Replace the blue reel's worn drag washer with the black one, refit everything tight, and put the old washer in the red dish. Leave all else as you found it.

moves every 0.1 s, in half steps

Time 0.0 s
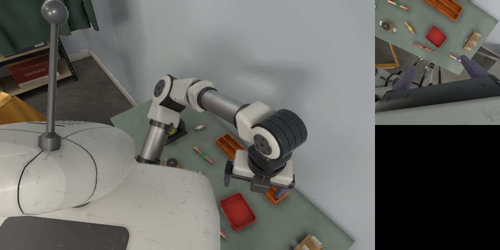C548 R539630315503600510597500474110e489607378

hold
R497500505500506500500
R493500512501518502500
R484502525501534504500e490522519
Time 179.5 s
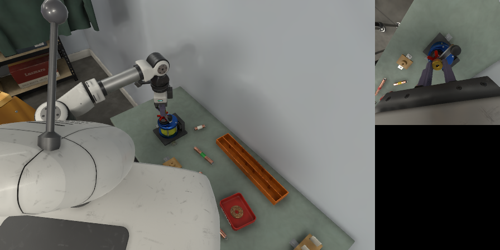C548 R474671423499600500495500600025e403622368

hold
hold
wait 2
R500500500500546500500
R500500500500592500500
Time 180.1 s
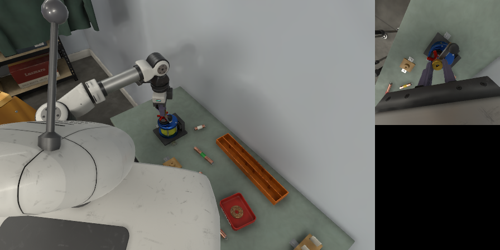C548 R474671423499600500517500598025e403623368

R500500500500612500500
R500500500500614500500
R500500500498614501500
R500500500498612501500
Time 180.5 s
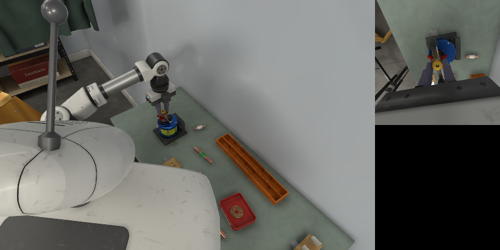C548 R474671423500600500585500553025e402630371

R500500500500612500500e499512504
R500500500501614502500
R500500500501614502500e501492498
R500500500499614502500
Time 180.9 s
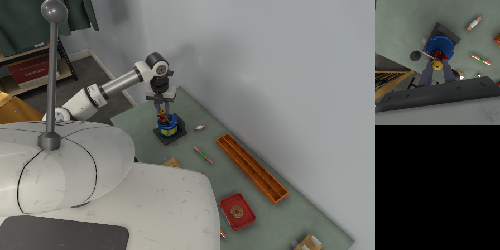C548 R475671423501600500596500473025e401632372

R500500500499612502500e501504502
R500500500501612502500e499494498
R500500500501614502500
R500500500501614502500e501492498
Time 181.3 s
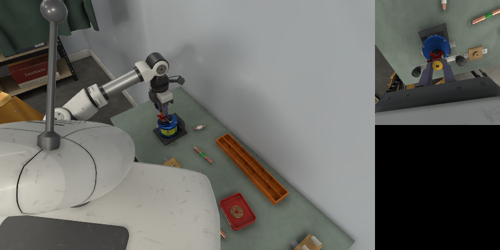C548 R475671423500600500545500411025e402633372

R500500500500612500500e499498498
R500500500500612500500e499494496
R498500501500614500500e499496498
R498500501501614502500
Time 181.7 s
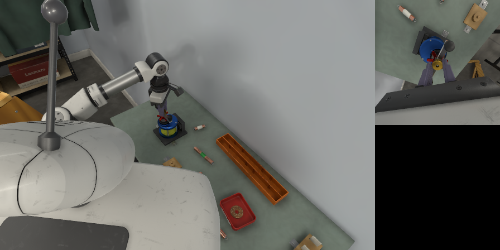C548 R475671423501600500464500407025e402632372

R500500500501614502500e500500500
R500500500500614500500e502496499
R500500500500612500500e502494499
R498500501501612502500e502498501
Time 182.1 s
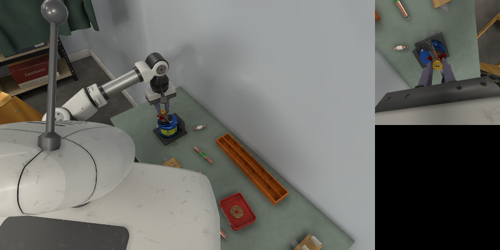C548 R475671423501600500407501464025e401632372

R500500500501614502500e503502503
R500500500499614502500e502494499
R500500500499614502500
R501500502501606502500
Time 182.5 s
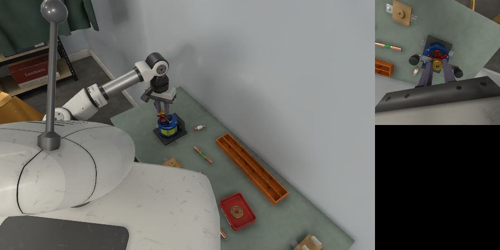C548 R474671423500600499410501544025e402633372

R501500502501566502500
R501500502501524502500
hold
hold
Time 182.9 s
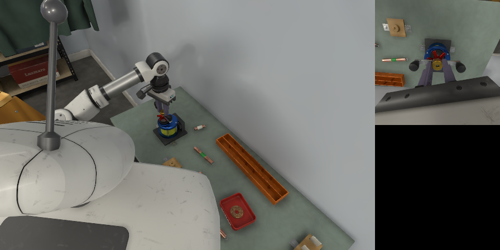C548 R474671423500600499421501561025e402635374

R500500500502500499510
hold
hold
hold
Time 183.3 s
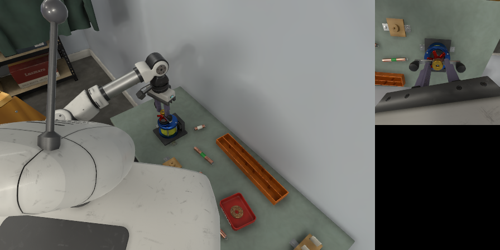C548 R474671423500600500421500562035e402635373

hold
hold
R500500500500492500500
R500500500500454500500e502478493
R500500500500412500500
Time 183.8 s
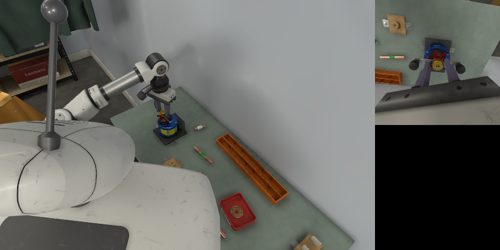C548 R475671423500600500413500550035e402633373

R498498501500392500500
R500500500500390500500
R500500500500388500500
R499500498499388498500
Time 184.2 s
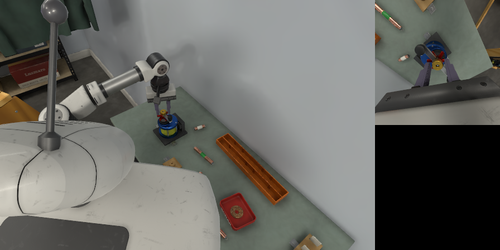C548 R474671423500600500404499472035e402626370

R500500500501388498500e501478489
R500500500502390499500e501490496
R500500500500390500500e500502500
R500500500500388500500e500502500
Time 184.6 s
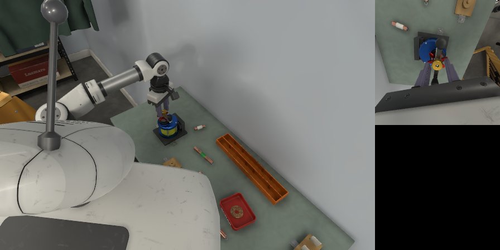C548 R474671423500600500455500411035e402623368

R500500500499388498500e499506502
R500500500502388499500e498502501
R500500500502388499500e498504501
R500500500500388500500e500500500
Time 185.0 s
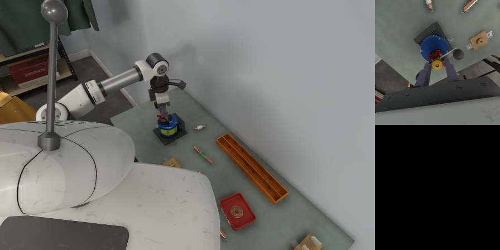C548 R474671423500600500535500406035e402624369

R500500500499388498500e501494498
R500500500500388500500e500498500
R500500500500388500500e500498500
R500500500502390499500e498504501
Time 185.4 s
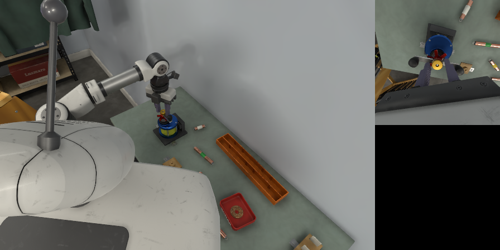C548 R474671423500600500593500462035e402623369

R500500500502390499500
R500500500500388500500e500502500
R500500500500388500500e500500500
R500500500500388500500e499508504
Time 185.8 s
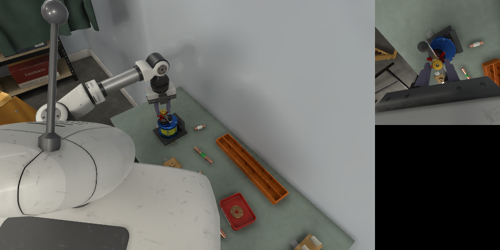C548 R474671423500600500591500542035e403623368

R500500500502388499500e499498498
R500500500502388499500e500500500
R500500500500388500500e502496499
R500500500499394498465
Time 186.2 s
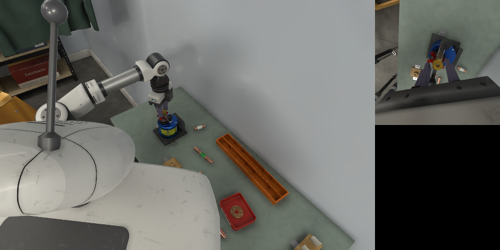C548 R474671423500600500531500595035e403623368

R500500500500426500500
R500498500500462500500
R500500500500486500500
hold
